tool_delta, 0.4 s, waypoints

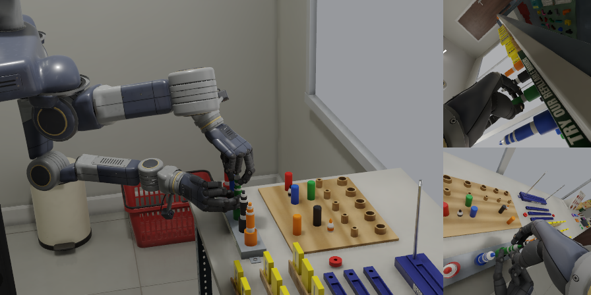R 9 779 1565, 0 100 0, 85 0 -53, 14, tips 15 31 124, 24 59 125, 6 61 125, -10 43 56, -22 42 51. L 4 835 1563, 100 5 8, -8 1 100, 12, tips 15 -33 124, 24 -60 126, 6 -61 125, -10 -43 56, -22 -42 51. Base. Camera 905, -2 41 91, 100 4 0

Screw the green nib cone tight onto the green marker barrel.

R497500500500500402506t500498500i500504500m500503500r500498505l500498505 L500500500500500500488t501481494i498510496m499510495r500501500l501501500 B500500500
